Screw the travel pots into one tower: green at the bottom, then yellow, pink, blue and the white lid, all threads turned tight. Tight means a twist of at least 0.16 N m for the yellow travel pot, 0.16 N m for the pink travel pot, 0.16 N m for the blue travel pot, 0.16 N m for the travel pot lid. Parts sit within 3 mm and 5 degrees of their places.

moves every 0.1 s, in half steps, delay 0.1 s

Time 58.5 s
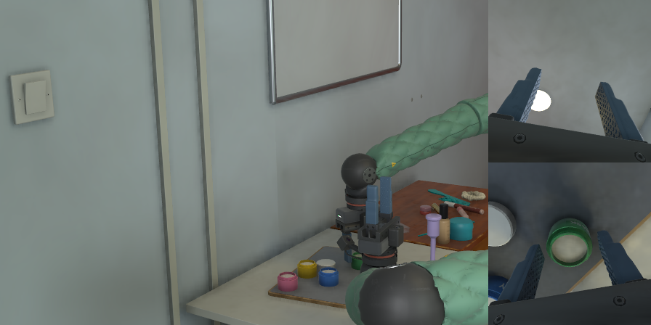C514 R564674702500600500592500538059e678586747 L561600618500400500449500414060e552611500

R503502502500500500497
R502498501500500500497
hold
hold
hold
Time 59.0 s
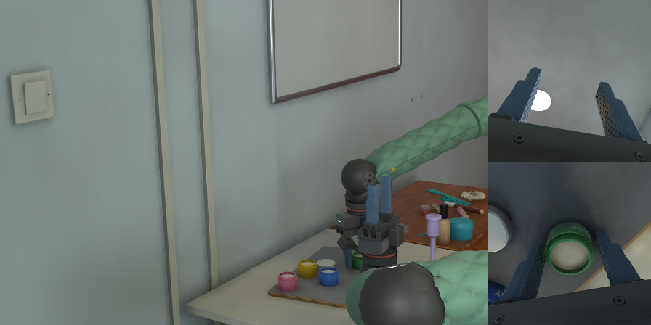C514 R564675702500600500592500538056e678586747 L562600618500400500449500414060e552611500

R504496500499500502497
hold
R503496499500500500497
hold
R503496499500500500497
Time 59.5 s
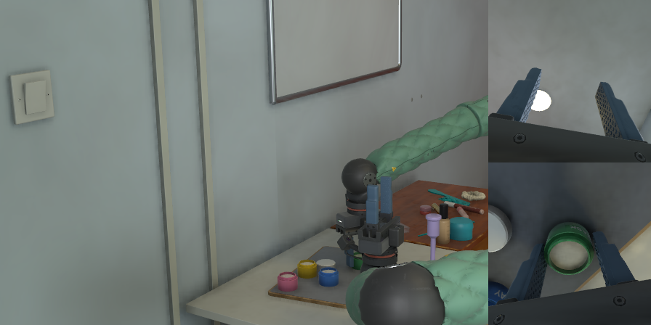C514 R564675702500600500592500538050e678586747 L562600618500400500449500414060e552611500

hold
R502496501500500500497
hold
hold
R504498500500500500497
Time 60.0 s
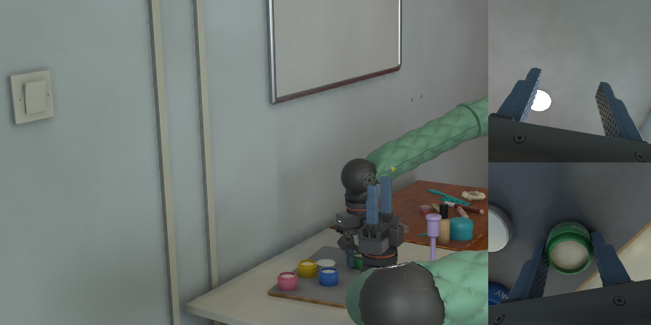C514 R564675702500600500592500538046e678586747 L562600618500400500449500414060e552611500

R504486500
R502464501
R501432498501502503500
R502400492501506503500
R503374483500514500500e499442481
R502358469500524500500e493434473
